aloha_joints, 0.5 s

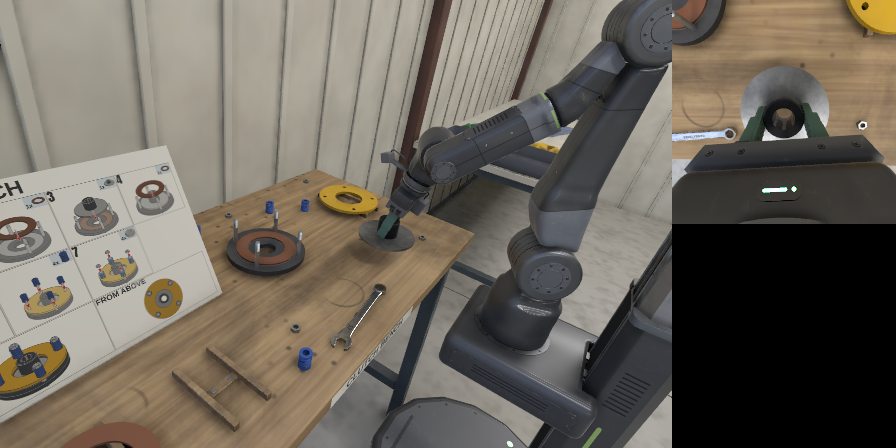R joints -24 8 123 -10 34 -155, 388 51 88, 30 3 -95, 10 -99 0, 50. Torso joints 411. Base. Camera 71 816 536, 45 -75 -49, -81 -57 13
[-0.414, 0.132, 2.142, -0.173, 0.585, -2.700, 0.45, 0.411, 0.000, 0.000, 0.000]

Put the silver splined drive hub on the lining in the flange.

[-0.518, 0.292, 1.822, -0.155, 0.738, -2.681, 0.36, 0.411, 0.000, 0.000, 0.000]
